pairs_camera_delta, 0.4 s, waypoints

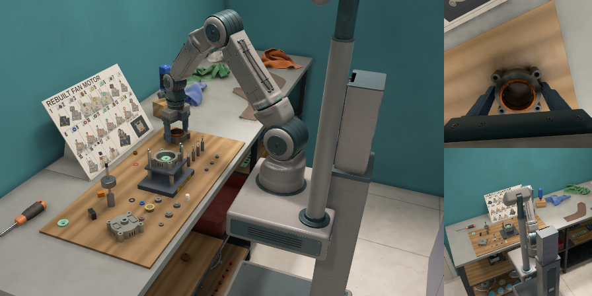R -177 -51 1699, -2 88 48, 64 -36 68, 83. Base. Camera 827, 2 -87 -49

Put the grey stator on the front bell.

position x=+0 y=-10 z=-15 rotation rx=+0.0 ry=-0.7 rz=-0.4 grip=-17 | base forward=+0 left=+0 turn_left=+0.0
